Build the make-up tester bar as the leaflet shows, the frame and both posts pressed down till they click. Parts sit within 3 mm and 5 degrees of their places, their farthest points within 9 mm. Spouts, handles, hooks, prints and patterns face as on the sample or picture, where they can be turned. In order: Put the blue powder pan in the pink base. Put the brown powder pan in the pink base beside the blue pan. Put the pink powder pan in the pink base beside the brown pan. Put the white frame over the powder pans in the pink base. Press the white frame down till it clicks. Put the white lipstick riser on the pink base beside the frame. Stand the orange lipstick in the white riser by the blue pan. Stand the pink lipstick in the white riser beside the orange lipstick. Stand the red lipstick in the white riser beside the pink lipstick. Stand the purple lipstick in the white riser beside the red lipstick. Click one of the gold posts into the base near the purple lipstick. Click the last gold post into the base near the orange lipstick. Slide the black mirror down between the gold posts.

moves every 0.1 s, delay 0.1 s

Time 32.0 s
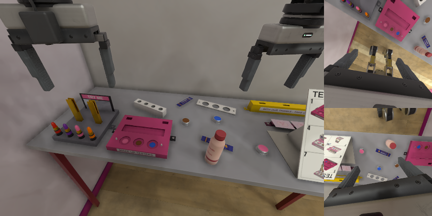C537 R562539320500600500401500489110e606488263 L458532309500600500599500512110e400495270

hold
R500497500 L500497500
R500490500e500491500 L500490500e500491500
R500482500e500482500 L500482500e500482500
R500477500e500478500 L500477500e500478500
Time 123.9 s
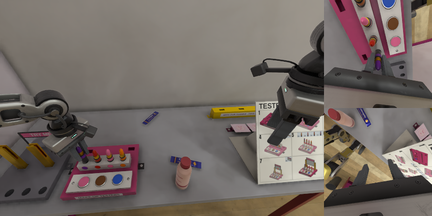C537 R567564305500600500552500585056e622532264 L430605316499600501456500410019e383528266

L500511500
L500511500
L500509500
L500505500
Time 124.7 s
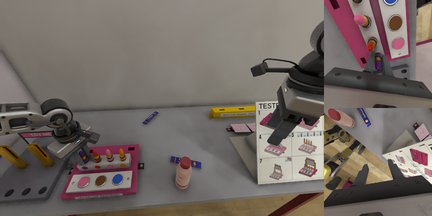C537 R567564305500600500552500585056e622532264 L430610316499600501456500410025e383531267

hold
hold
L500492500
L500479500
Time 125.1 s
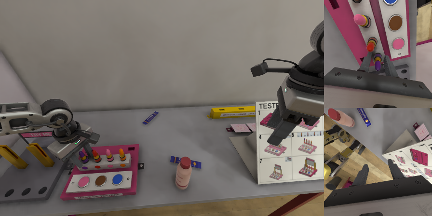C537 R567564305500600500552500585056e622532264 L430609316499600501456500410035e383530267

L499465500e497484494
L498453500500499500500e497479492
L487453500500496500500e494481486
L470463499499493500500
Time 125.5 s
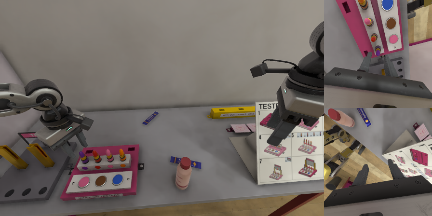C537 R567564305500600500552500585056e622532264 L427591316499600501458501409035e381523262

L456474499499489500500
L449484499500487500500
L446490499500487500500
L445492499500487500500
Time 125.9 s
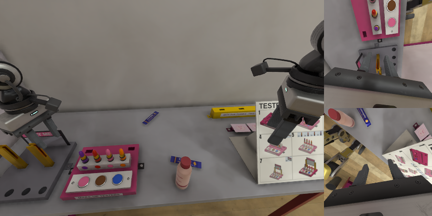C537 R567563305500600500552500585056e622532264 L406582316499600500476500403035e375523251

L446493499500486500500
L446493499500486500500
L447496500500487500500
L450502500500488500500e498500494
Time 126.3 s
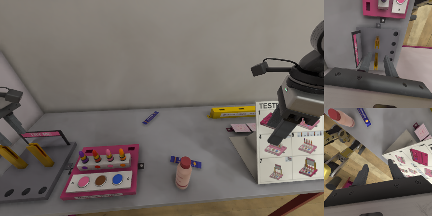C537 R567563305500600500552500585056e622532264 L382579315500600501496501400035e372525244

L460512499499490500500
L474524500500494501500
L487534500500497501500
L496538500
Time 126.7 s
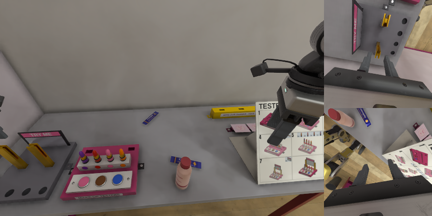C537 R567564305500600500552500585056e622532264 L370589315500600500507500400035e372527243

L500538501
L500538501
L500534500
L500527499
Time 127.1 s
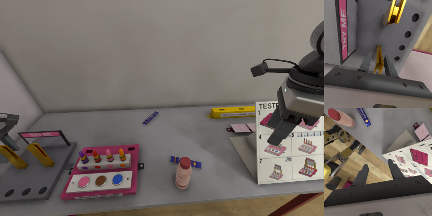C537 R567564305500600500552500585056e622532264 L369606315500600500507500400035e372532246

L500517500
hold
hold
hold
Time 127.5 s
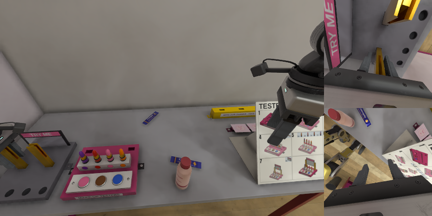C537 R567564305500600500552500585056e622532264 L369610315500600500507500400035e372533247

hold
hold
hold
L500500499
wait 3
L500500500500500500465
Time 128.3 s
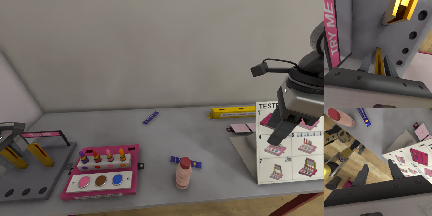C537 R567564305500600500552500585056e622532264 L369610315500600500507500400035e372533246

hold
hold
hold
L500492500
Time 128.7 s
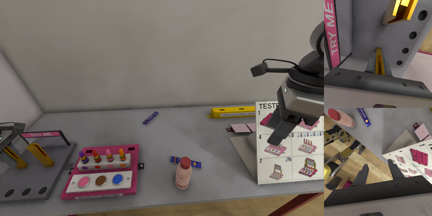C537 R567564305500600500552500585056e622532264 L369610315500600500507500400015e372533246

L500479500
L501465501
L503453501e499486493
L508447502e500485496
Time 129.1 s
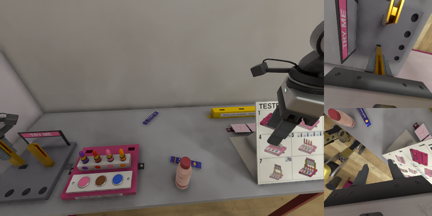C537 R567564305500600500552500585056e622532264 L370596315500600500507500400015e372529244

L514448504e502485501
L523453507e504485506
L532459509
L541469512
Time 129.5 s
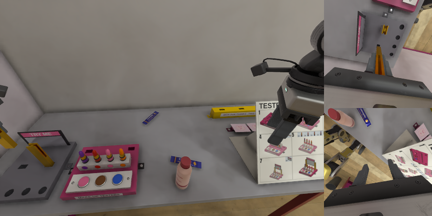C537 R567563305500600500552500585056e622532265 L380574318500600500507500400015e373522246

L547480514
L551491515
L552500515
L551510515e515493526
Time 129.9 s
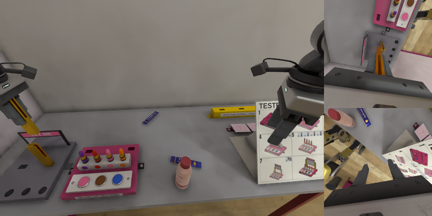C537 R567563305500600500552500585056e622532265 L402569324500600500507500400015e378518256

L548519515
L542530512
L533540509
L522545507
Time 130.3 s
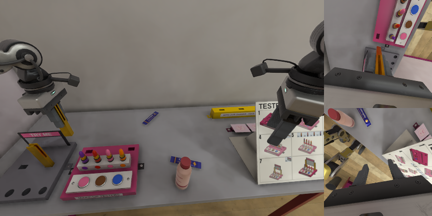C537 R567564305500600500552500585056e622532264 L420582329500600500507500400015e385520267

L513547504
L506541502
L502530501
L501517500
